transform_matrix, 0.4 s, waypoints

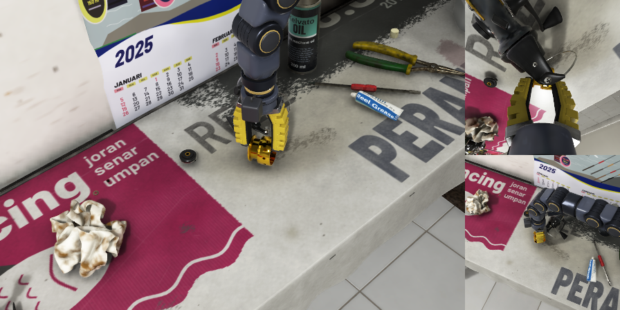R 567 134 50, -1 0 -100, -75 66 1, 32. Camera 785 619 564, -23 -66 -72, -92 39 -6
matrix: -0.657 -0.753 -0.008 0.567 -0.753 0.658 -0.001 0.134 0.006 0.005 -1.000 0.050; gripper: 0.032

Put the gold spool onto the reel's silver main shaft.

matrix: -0.651 -0.759 -0.008 0.568 -0.759 0.651 -0.001 0.139 0.006 0.005 -1.000 0.052; gripper: 0.027
